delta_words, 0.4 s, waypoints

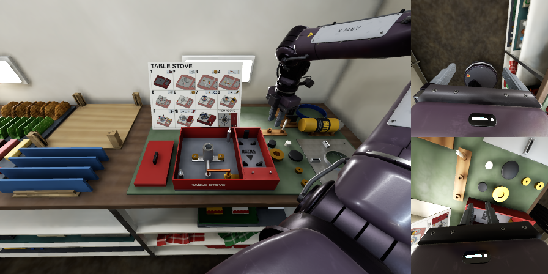R 268 396 516, -1 100 -1, 36 0 -93, 26. L -539 375 -102, 0 100 0, 16 0 99, 110. Base. Head -36 43. Camera 538, 0 68 73, 100 0 0

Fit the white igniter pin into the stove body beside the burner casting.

R right 89 down 5 away 73 ccw 8 L away 1 B500500500
